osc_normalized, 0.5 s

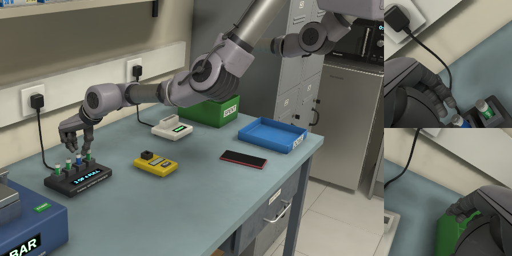R 623 1 144, 0 0 -100, 100 0 0, 96, tips 15 -12 123, 26 105 124, 5 106 125, -16 106 122, -40 102 103. L 491 545 96, 6 -1 -100, -94 -33 -5, 21, tips 15 -30 124, 22 -69 125, 5 -64 124, -12 -42 58, -28 -39 52. Base. Camera -642 1058 692, 71 -58 -39, -61 -79 7

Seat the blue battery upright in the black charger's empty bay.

[0.000, 0.000, 0.000, 0.000, 0.000, 0.000, -1.00, 0.000, 0.000, 0.000, 0.000, 0.000, 0.000, 0.000, 0.000, 0.000, 0.000, 0.000, 0.000, 0.000, 0.000, 0.000, -0.234, -0.082, 0.387, 0.000, 0.000, 0.000, -0.10, 0.000, 0.056, 0.007, 0.005, -0.057, 0.001, 0.000, -0.058, 0.007, 0.001, 0.004, 0.023, 0.000, 0.003, 0.024, 0.000, 0.000, 0.000]
